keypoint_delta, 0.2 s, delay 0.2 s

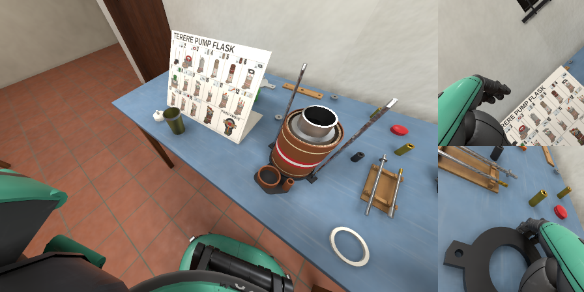R 630 442 101, 0 100 0, -45 0 90, 96, tips 15 -23 117, 21 118 116, 4 119 118, -12 116 117, -28 111 97. L -246 -22 348, 29 93 22, -75 36 -55, 96, tips 15 12 123, 21 -106 124, 4 -106 125, -13 -107 122, -28 -104 102. Base. Head 19 41. Camera 449, -6 81 58, 100 8 0

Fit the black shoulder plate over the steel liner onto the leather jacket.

R500467501t499513505i500490505m500493503r500498501l500497502 L500500500 B500500500
